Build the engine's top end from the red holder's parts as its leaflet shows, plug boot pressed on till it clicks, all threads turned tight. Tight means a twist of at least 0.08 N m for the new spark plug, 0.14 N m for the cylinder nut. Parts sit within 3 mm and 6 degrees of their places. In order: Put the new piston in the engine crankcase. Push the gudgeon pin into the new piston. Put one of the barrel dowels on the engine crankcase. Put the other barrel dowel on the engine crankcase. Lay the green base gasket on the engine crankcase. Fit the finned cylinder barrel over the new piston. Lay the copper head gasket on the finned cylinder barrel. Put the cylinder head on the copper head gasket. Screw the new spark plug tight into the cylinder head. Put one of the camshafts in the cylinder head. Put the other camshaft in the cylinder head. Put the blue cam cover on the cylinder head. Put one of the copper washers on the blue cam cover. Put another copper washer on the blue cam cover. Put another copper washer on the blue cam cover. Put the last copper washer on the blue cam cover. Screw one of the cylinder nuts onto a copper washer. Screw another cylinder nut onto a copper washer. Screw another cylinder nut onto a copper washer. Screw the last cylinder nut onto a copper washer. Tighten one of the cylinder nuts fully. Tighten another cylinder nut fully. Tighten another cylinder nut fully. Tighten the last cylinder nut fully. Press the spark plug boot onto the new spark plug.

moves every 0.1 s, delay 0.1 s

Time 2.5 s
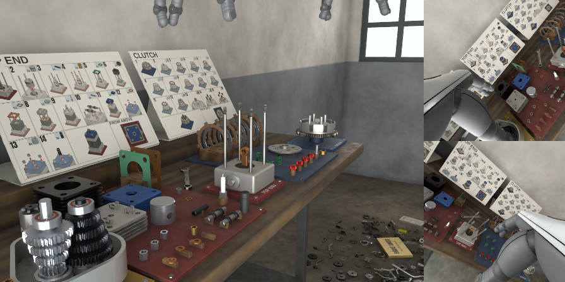C513 R563482442500600500432500573096t515488623i521606624m504606625e644454455 L493487386500600500569500427096t515512623i521394624m504394625e508474304

hold
B503498499
B510495497
B521489493
B531484490
B540479487
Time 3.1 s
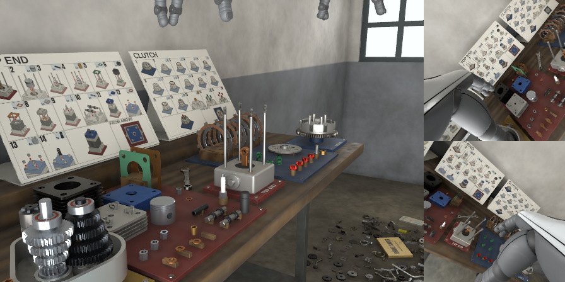C513 R563482451500600500433500574096t515488623i521606624m504606625e644454463 L492487397500600500567500426096t515512623i521394624m504394625e505474315

B547475485
B551472484
B554470483
B556470482
B556470482
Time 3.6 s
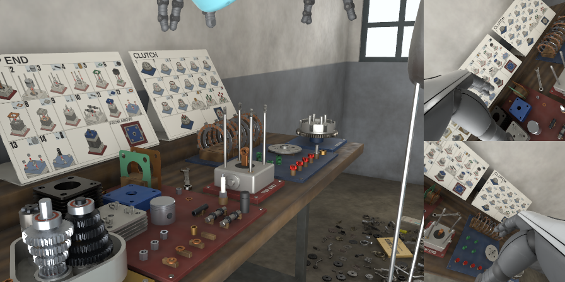C513 R562482487500600500438500578096t515488623i521606624m504606625e644454493 L488487437500600500562500422096t515512623i521394624m504394625e496474354

B553471482
B548474484
B542478486
B535482489
B526486492
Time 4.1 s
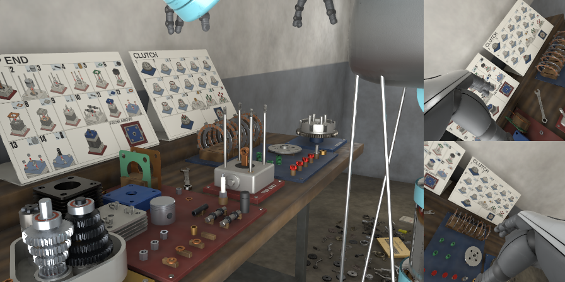C513 R564482518500600500443500582096t515488623i521606624m504606625e646454519 L486487473500600500558500418096t515512623i521394624m504394625e490474389

B516491495
hold
hold
hold
hold
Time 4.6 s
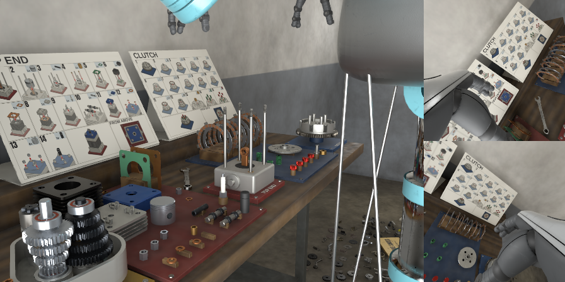C513 R564482522500600500443500582096t515488623i521606624m504606625e646454523 L486487477500600500557500418096t515512623i521394624m504394625e489474395

hold
hold
hold
hold
hold
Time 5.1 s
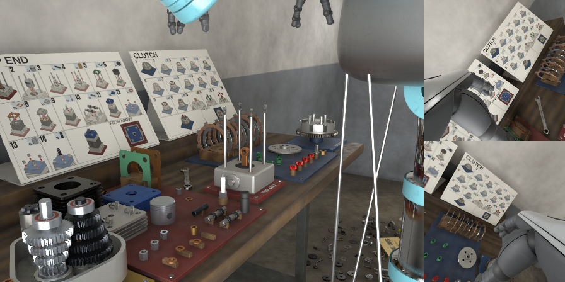C513 R564482522500600500443500582096t515488623i521606624m504606625e646454523 L486487477500600500557500418096t515512623i521394624m504394625e489474395

R500502502499498499500
R500504502497496497500e499503499
R500507503496493495500e498507497
R500509504494490493500e497509496
R500511505491487492500e497510495
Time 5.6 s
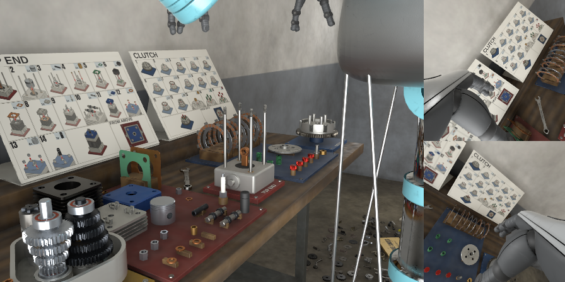C513 R564485523507600494436509576096t515488623i521606624m504606625e646456522 L486487478500600500557500418096t515512623i521394624m504394625e489474395

R500513505489484493500e497512494
R500514505488482495500e498514493
R501515505486480498500e498515492
R501515505485478501500e499516491
R501514505485477505500e498517490
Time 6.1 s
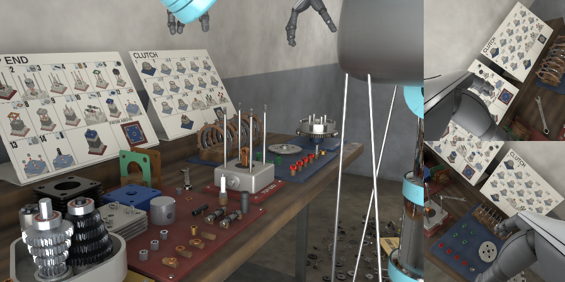C513 R565492525520595475415529544096t515488623i521606624m504606625e644463518 L486487478500600500557500418096t515512623i521394624m504394625e489474395

R501514506485478509500e499516490
R501514507486479514500e500516489
R502514507488482517500e501516488
R502513507491485518500e501515489
R502512507493489519500e501513490
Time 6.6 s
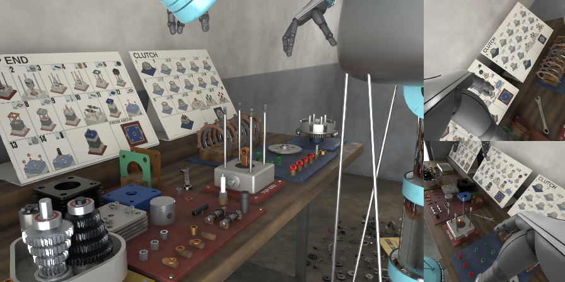C513 R565499528508590458401511505096t515488623i521606624m504606625e644472513 L486487478500600500557500418096t515512623i521394624m504394625e489474395

R502511507494492518500e501512490
R502510507496494516500
R502508506498496513500
R502506504499498510500
R501504502499499506500
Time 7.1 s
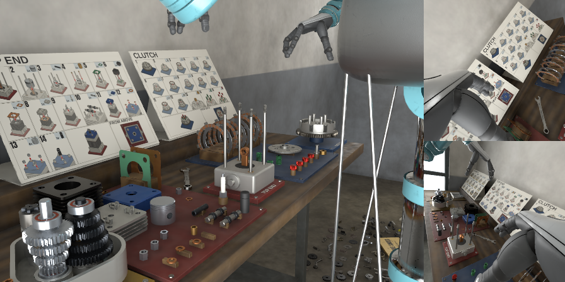C513 R566504531488587452402483495096t515488623i521606624m504606625e645476509 L486487478500600500557500418096t515512623i521394624m504394625e489474395

R500502501500500502500
R500500500
hold
hold
R495503500t500502501i500498501m500498500 L498510494t500498501i500502501m500502500
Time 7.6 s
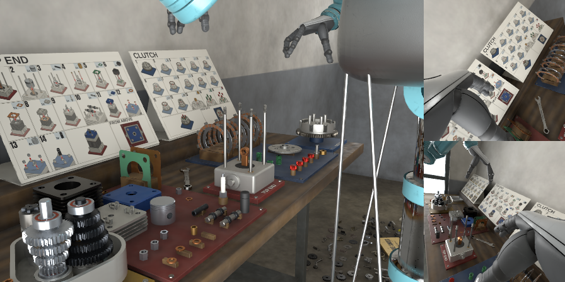C513 R566504531486586452402481495096t515488623i521606624m504606625e645477508 L486487478500600500557500418096t515512623i521394624m504394625e489474395

R488506499t500507501i500493501m500492500 L496522487t500493501i500507501m500508500
R483507498t500511501i500489501m500488500 L494532481500499500500t500489501i500511501m500512500
R482508498t500512501i500487500m500488500 L493537477t500488500i500513500m500512500
R479509498t500512500i500489500m500488500 L492541475500499500500t500488500i500511500m500512500
R477511497t500512500i500489500m500488500 L492543474500498500500t500494501i500503500m500502500
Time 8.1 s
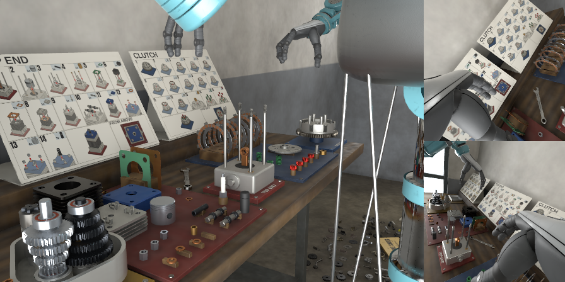C513 R557508531486586451402481495075t515502625i521590625m504592625e637476508 L483504468500600500558500418074t516498624i521409625m504408625e492478378

R475512498t500511500i500488500m500488500 L491544473t501476499i500515500m500509499
R473513498t500512500i500488500m500488500 L491544472t500497500i500503500m500504500
R472513497t500511500i500488500m500488500 L492544473500499500500t500487499i500509500m500506500
R473514497t500510500i500488500m500488500 L492543473t499508500i500496500m500501501
R475515496t500509500i500488500m500488500 L491543473500499500500m500499500
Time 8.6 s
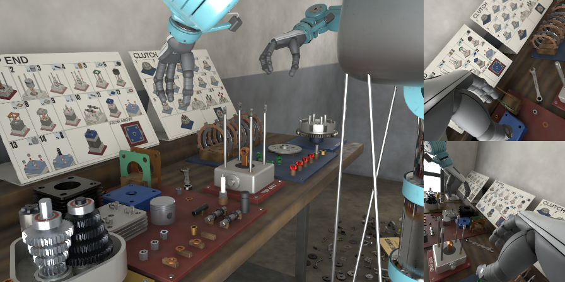C513 R543515529486586451402482495039t515518625i521572626m504573625e623473507 L479528453500600500560500420053t515484624i521418626m504415625e497478360

R477517495t500510500i500494500m500495500 L491544473500498500500m500499500
R480518495t500505500i500496500m500495500 L491544473
R484518494500500500500t501511497i500491497m500495498 L492543474
R488517494t500501500i500499500m500498500 L493541476500499501500e509502491
R491516495t500508498i500495499m500498499 L494538479
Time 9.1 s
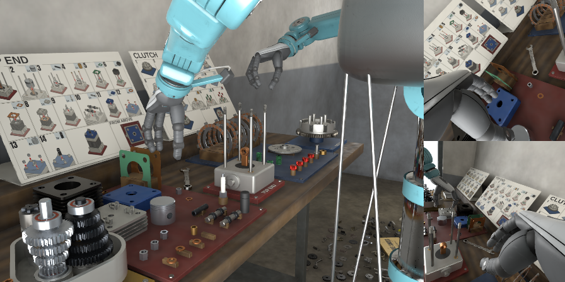C513 R533525526486586451402481495017t516531623i521561624m504564624e610468505 L474551439500600500561500421062t515492625i521415626m504414625e503478352

R494513495t501518494i499490497m500495498 L496531485500499500500
R496510495t500501500i499500500m500499500 L498524491
R498506498t500494502i500506501m500502501e489489500 L499514496
Rt499488504e493492500
R500500501
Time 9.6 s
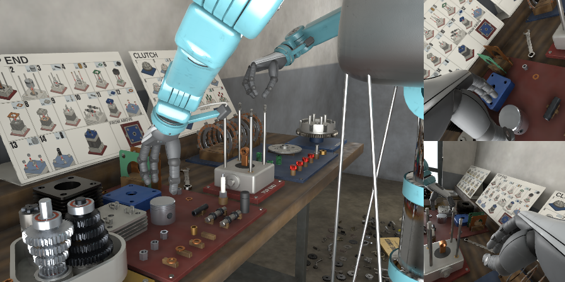C513 R531529524486586451402481495017t515531624i521563625m504564625e603462505 L473562434500600500562500422062t515492625i521415626m504414625e506481352

hold
hold
L500508501500499500500
L499517501
L500522500
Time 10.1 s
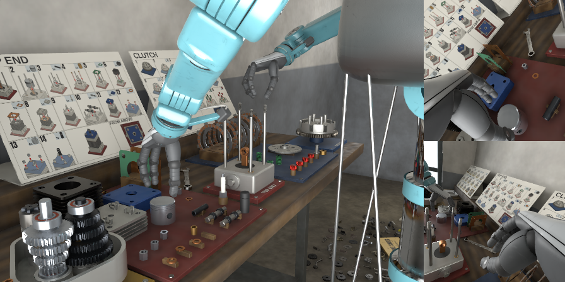C513 R531529524486586451402481495021t515529625i521565625m504565625e603462505 L473565434500600500563500422062t515492625i521415626m504414625e507483354

L500522500
L500519500
L500514500
L500508501
hold
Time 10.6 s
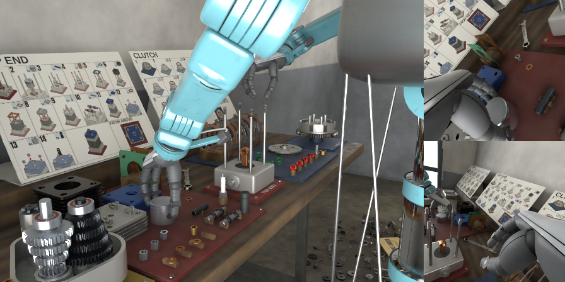C513 R531529524486586451402482495021t515529625i521565625m504565625e603462505 L473574434500600500563500422062t515492625i521415626m504414625e509486359

L500500500
hold
Lt500497500i500502500m500503500
Lt500495500i500504500m500505500
Lm500505500
Lt500496500i500504500m500505500
Lt500496500i500505500m500505500
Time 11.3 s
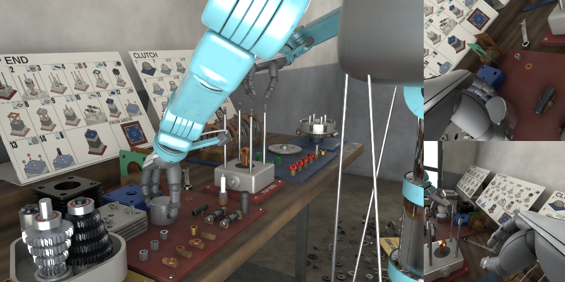C513 R531529524486586451402482495021t515529625i521565625m504565625e603462505 L473574434500600500563500422054t515488625i521418626m504419625e510486359

Lt500496500i500505500m500505500
Lt500496500i500505500m500505500
Lt500496500i500506500m500505500
Lt500500499i500501500m500501500
Lt501490499i500506499m500503499
Lt501479496i500511497m500505498
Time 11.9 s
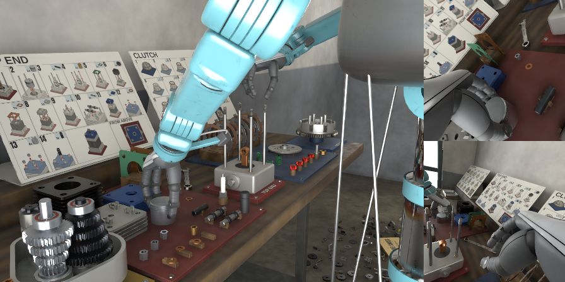C513 R531529524486586451402482495021t515529625i521565625m504565625e603462505 L473574434500600500563500422045t515484624i521425626m504425625e509486359

Lt502472494i499516496m500508497
hold
Lt502473493i499518496m500510497
Lm500510498
hold
hold
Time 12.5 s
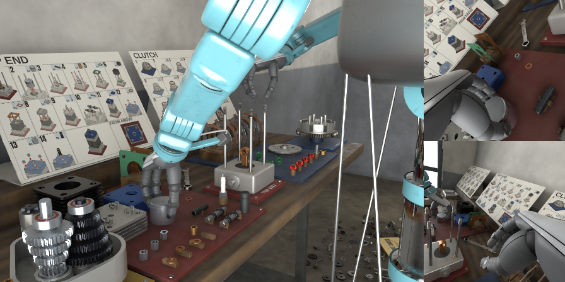C513 R531529524486586451402482495021t515529625i521565625m504565625e603462505 L473574434500600500563500422043t515482624i521425625m503425625e510486359

L500487500500501500500
L499473500500503500500
L499461500500507500500
L500453500500511500500
L500449500500513500500
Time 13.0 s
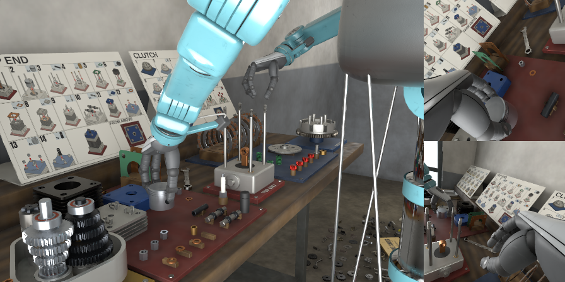C513 R531529524486586451402481495021t515529625i521565625m504565625e603462505 L472561434500600500557500418043t515482624i521425625m503425625e502477351

L500447500500513500500
L501446500500514499500
L502446501500515499500
L508449508500515500500
L515455517500516500500
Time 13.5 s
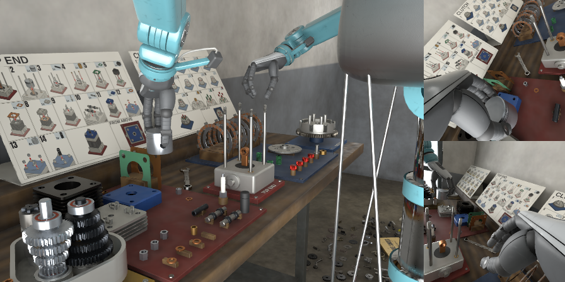C513 R531529524486586451402482495021t515529625i521565625m504565625e603462505 L473533435500600500534500406043t515482624i521425625m503425625e486452347

L525469527500516499500
L532483535500516499500
L536491540500515500500
L536494541500514500500
L537495540500514500500
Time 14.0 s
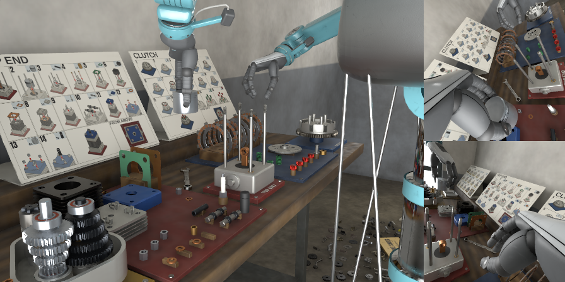C513 R531529524486586451402482495021t515529625i521565625m504565625e603462505 L489521452500600500505500400043t515482624i521425625m503425625e485462359

L537495539500514500500
L536495540501513500500t501474494m501510497
L536496540501513499500
L536501538500515499500
L533510535500516500500
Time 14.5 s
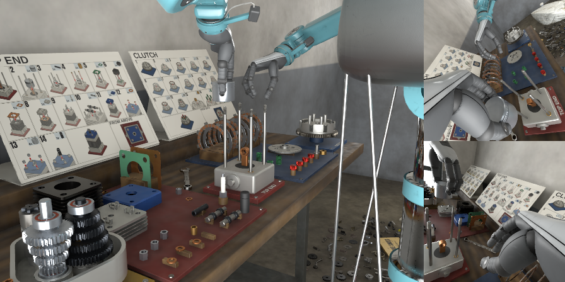C513 R531529524486586451402482495021t515529625i521565625m504565625e603462505 L509519473500600500479500402043t515483624i521425625m504425625e489475382

L524527525500516500500
L513542515501516500500
R500500499 L505547505501514500500
L501545501501512500500
Re499498500 L500538499500510500500
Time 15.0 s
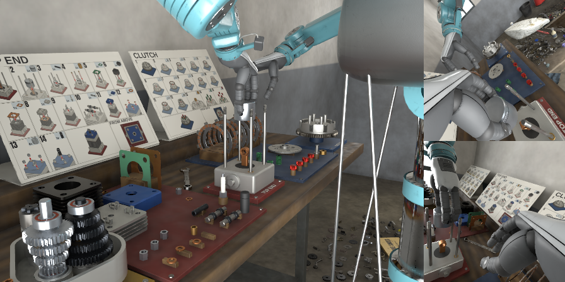C513 R531529524486586451402482495021t515529625i521565625m504565625e603463504 L517537483500600500452500412043t515483624i521425625m504425625e495481393

L500528500500507500500
L499514500
hold
hold
L500500500
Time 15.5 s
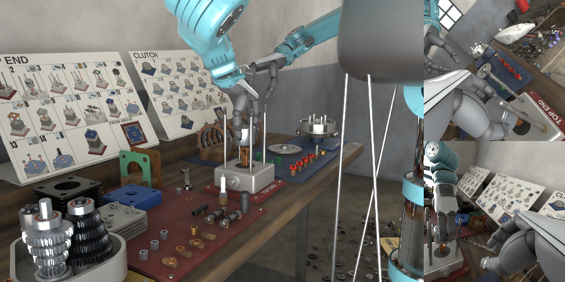C513 R531529524486586451402481495021t515529625i521565625m504565625e603462505 L517547483500600500445500416043t515483624i521425625m504425625e496482395

hold
L501501499
L502503499500500501500
L501504499
L501505500
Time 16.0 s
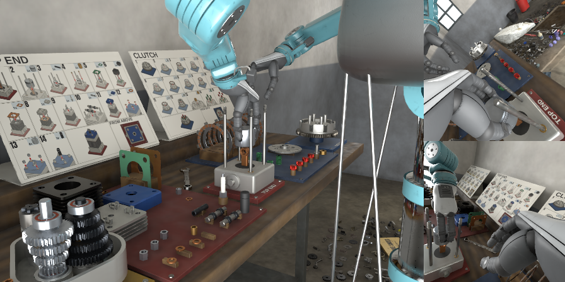C513 R531529524486586451402481495021t515529625i521565625m504565625e603462505 L518548483499600500445500416043t515483624i521425625m504425625e497482395

L500505500
L500505500
L500505500
L501505500
L500505500
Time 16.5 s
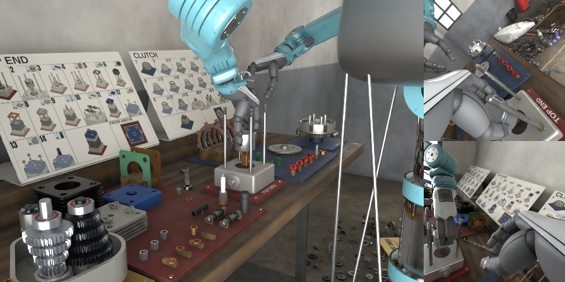C513 R531529524486586451402482495021t515529625i521565625m504565625e603462505 L518551483499600500445500416043t515483624i521425625m504425625e498483396

L500505500
L500505499
L500505499
L500505500
L500505501
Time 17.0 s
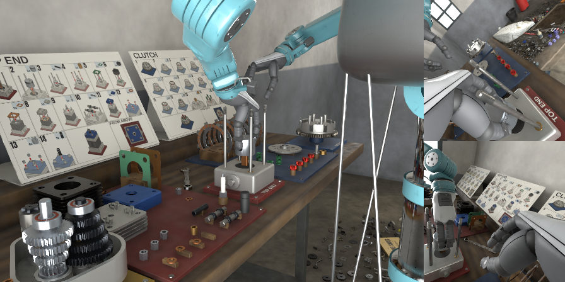C513 R531529524486586451402482495021t515529625i521565625m504565625e603462505 L518554483499600500445499416043t515483624i521425625m504425625e499484396

L500505500
L500505500
L500505500
L500504500
hold
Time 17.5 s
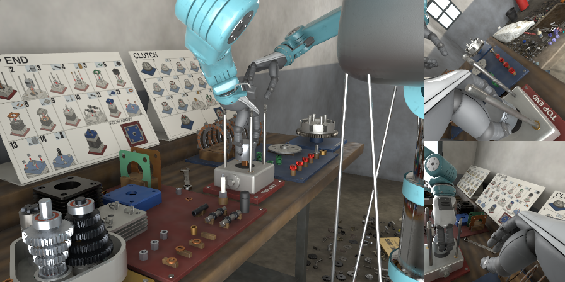C513 R531529524486586451402482495021t515529625i521565625m504565625e603462505 L518557483499600500445500416043t515483624i521425625m504425625e500484397

hold
Lt501479496i499513498m501508498
Lt500493499i500504499m500503499
L500501500t500501500i500499500m500499500
Lt500501500i500499500
Lt500501500i500498500m500498500
Lt500502500i500498500m500498500
Lt500505500i500494500m500494500
Lt501508500i500492500m500492500
Lt501505500i500494500m500494500
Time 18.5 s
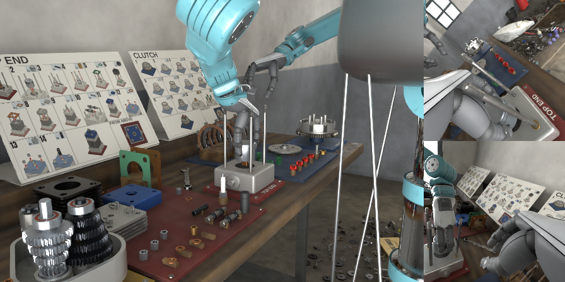C513 R531529524486586451402482495021t515529625i521565625m504565625e603462505 L518557483499600500445499416053t514488624i521420625m504420625e500484397

hold
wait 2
L499499500
L500492500t500499500
L500485500
L500480500
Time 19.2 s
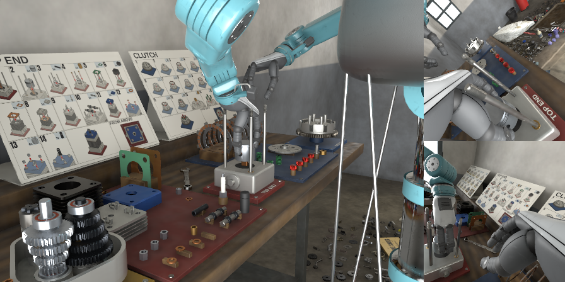C513 R531529524486586451402481495021t515529625i521565625m504565625e603462505 L518555483499600500445500416061t515491624i521416625m504416625e499484396

L500480500
L500488500
L500496500
hold
hold
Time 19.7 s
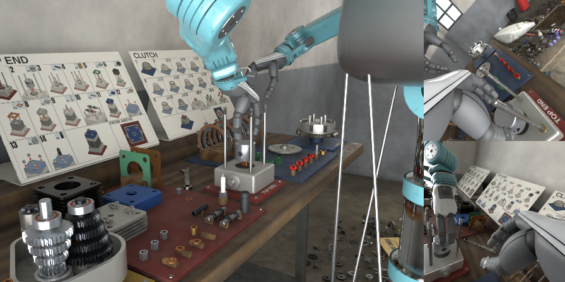C513 R531529524486586451402482495021t515529625i521565625m504565625e603462505 L518548483499600500445500416060t515491624i521416625m504416625e497482395

hold
Lt500503501i499496501m500505499
Lt500509501i498489501m500518490
Lt500516500i496483500m501537470
Lt500517498i495484498m502535456
Lt500513498m502521461
hold
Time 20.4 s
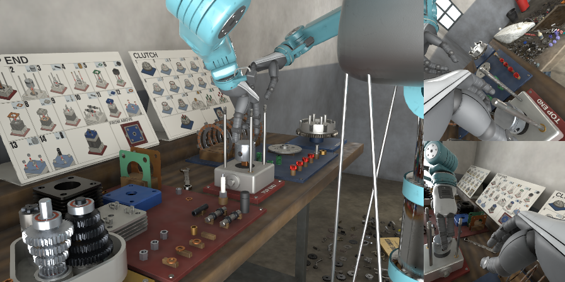C513 R531529524486586451402481495021t515529625i521565625m504565625e603462505 L518548483499600500445500416067t515508624i517397625m505454589e497482395

hold
Li500498499m500500497
hold
Re506509500 L500499500
R500499501e512519499
